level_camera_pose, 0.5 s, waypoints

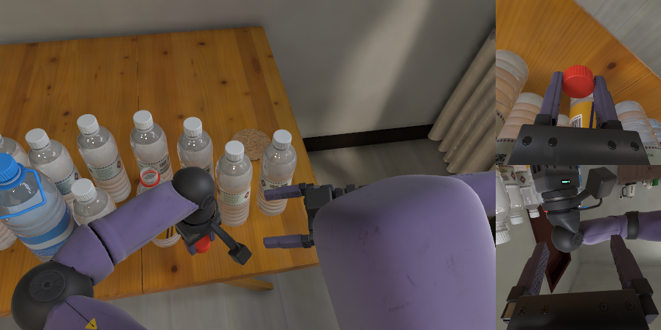R 55 498 276, -95 31 4, -4 0 -100, 68. L -62 655 311, 0 100 0, -76 0 -65, 33. Camera 1431, 3 80 60, 100 -4 0
R514625319405531504496500400068 L485664328500600500424500435033

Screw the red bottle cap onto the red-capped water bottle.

R497637323408531523475499403068 L481632330500600500475500403023
